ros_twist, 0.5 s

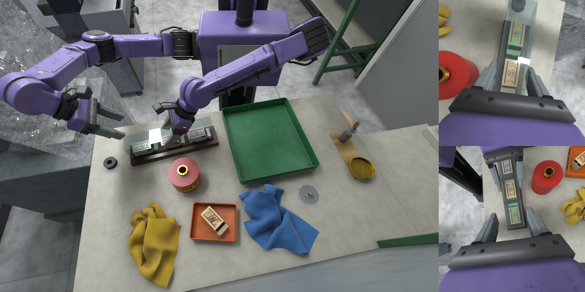R 477 -382 194, -17 56 -81, 96 29 0, 60. L 441 -264 93, 17 -57 -81, -96 -29 0, 62. Base. Camera 822 -58 683, -50 -4 -87, -3 100 -2

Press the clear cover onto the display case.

right_twist: {linear: {x: 0.000, y: 0.000, z: 0.000}, angular: {x: 0.00, y: 0.00, z: 0.00}}
right_gripper: {position: 0.060}
left_twist: {linear: {x: -0.002, y: -0.003, z: -0.043}, angular: {x: 0.06, y: 0.02, z: 0.00}}
left_gripper: {position: 0.052}
cmd_vel: {linear: {x: 0.000, y: 0.000}, angular: {z: 0.000}}
